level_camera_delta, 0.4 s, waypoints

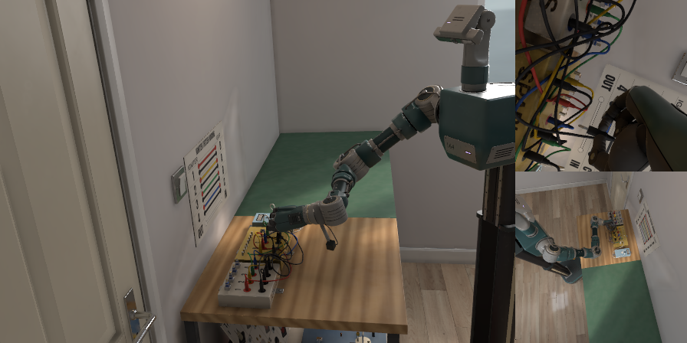R -2 722 1477, -42 35 84, -90 -1 -44, 0, tips 18 35 106, 19 55 108, 7 45 63, -10 43 56, -22 42 51. Base. Camera 851, -3 34 94, 100 8 0

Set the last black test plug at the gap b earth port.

R491526501504505503501t500504498i501496498m500500500r500500500l501500501 B500500500
